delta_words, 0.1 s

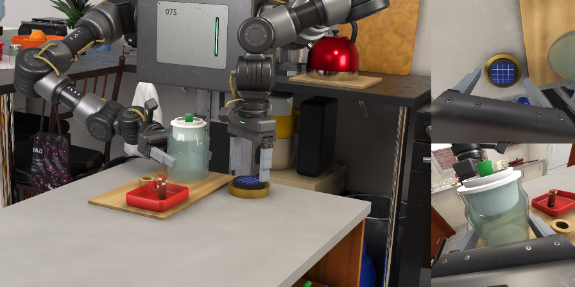R -44 428 1544, 66 18 -73, -74 0 -68, 93. L 88 431 1479, 0 100 0, -56 0 83, 92. Camera 1363, 1 25 97, 100 -3 0

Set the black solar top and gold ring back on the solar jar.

R right 0 tipaway 0 close 11 L down 17 tipaway 0
